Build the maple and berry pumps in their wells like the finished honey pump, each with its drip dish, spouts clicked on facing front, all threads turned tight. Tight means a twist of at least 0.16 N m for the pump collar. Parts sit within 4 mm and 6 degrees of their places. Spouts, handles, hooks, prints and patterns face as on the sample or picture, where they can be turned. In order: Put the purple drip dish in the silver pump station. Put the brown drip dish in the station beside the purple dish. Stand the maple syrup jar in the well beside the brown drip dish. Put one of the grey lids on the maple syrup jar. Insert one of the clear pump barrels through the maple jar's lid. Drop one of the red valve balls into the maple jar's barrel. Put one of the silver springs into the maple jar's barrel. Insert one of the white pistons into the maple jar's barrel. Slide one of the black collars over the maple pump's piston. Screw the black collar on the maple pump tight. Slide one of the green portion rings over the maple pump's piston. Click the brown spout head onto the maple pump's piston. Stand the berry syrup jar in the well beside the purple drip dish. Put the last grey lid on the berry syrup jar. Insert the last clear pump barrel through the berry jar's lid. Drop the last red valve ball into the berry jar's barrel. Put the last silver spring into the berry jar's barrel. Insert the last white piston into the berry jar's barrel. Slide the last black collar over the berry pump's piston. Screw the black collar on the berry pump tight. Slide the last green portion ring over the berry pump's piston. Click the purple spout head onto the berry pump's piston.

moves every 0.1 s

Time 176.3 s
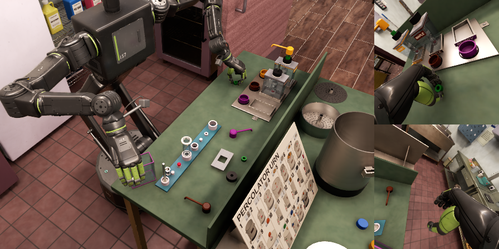C547 R459702392500600500546500411050t515514624i521579625m504580625r488580622l473582609e373664431 L561763572502600500402502518017t515470624i524439625m506438625r490460566l479461560e524679644

Lt500501500i500505500m500501500
Lt500499500i500501500m500501500
Lt500494498i500502499m500503498r500500499l500500499
Lt501490498r500500497l500500497
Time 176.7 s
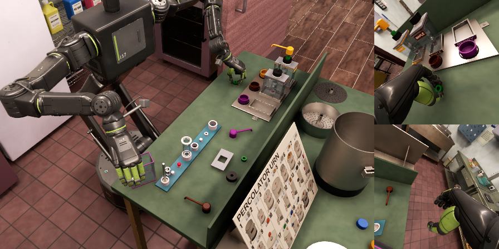C547 R459702392500600500546500411050t515514624i521579625m504580625r488580622l473582609e373664431 L561763572502600500402502518016t515471625i524441626m506440626r490460566l479461559e524679644

Lt501491498i499502499
Li499503499m500504499r500500497
Li499504499r500500497l501499497
hold
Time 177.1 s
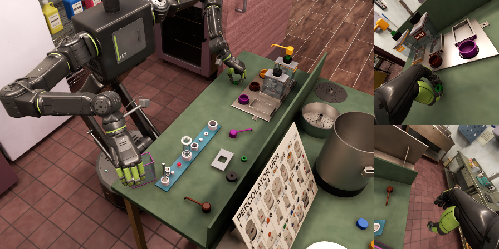C547 R459702392500600500546500411050t515514624i521579625m504580625r488580622l473582609e373664431 L561763572502600500402502518014t515469624i524440625m507439625r490460563l479461557e524679644

Lm499505498r500500497
L500497500r500499497l500499498
L500491501
L499481501
